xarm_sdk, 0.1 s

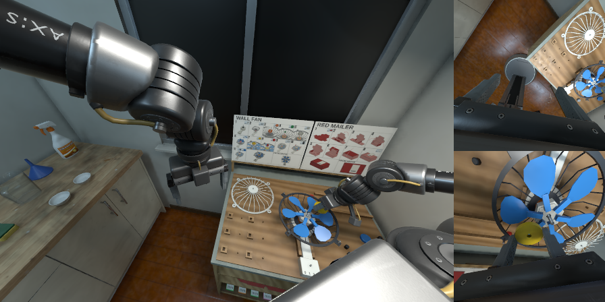R 311 -553 1033, 29 -4 -96, 11 99 -1, 51. L 381 -61 1302, 0 0 -100, 0 -100 0, 110. Base. Head -22 39. Camera 129 -32 1637, 72 -29 -63, -37 -93 0
right.set_servo_cartesian([310.7, -552.6, 1033.1, -179.7, 17.1, 173.8])
right.set_gripper_position(394)
left.set_servo_cartesian([381.3, -61.5, 1302.4, -180.0, 0.0, 0.0])
left.set_gripper_position(850)
base.move(0.0, 0.0, 0.0)
head.move(-21.8, 39.0)

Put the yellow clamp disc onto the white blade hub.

right.set_servo_cartesian([315.5, -511.0, 1034.5, -179.7, 17.0, 176.9])
right.set_gripper_position(321)
left.set_servo_cartesian([381.9, -61.3, 1302.2, -180.0, 0.0, 0.0])
